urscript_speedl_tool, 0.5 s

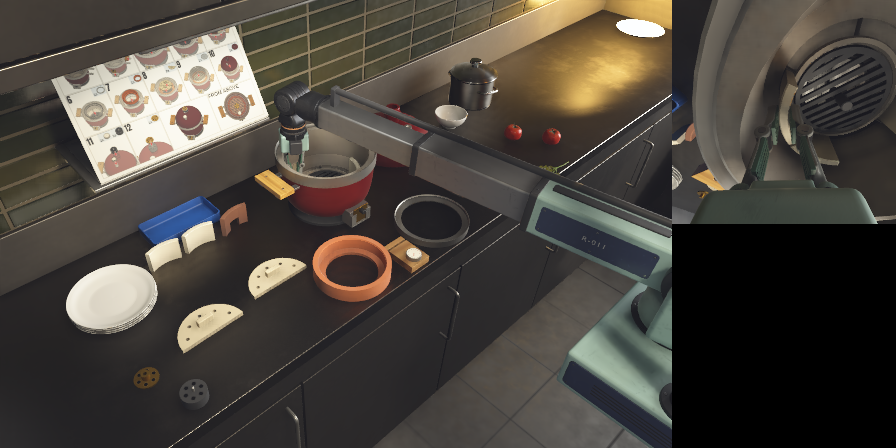R -113 918 1274, -3 100 -1, 98 3 21, 13. Base. Camera 1028, 0 65 76, 100 0 0

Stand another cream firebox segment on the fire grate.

speedl(in_tool([0.000, 0.000, -0.004, -0.02, 0.00, 0.00]), a=5)
rq_move(181)
set_base([0.000, 0.000, 0.000])
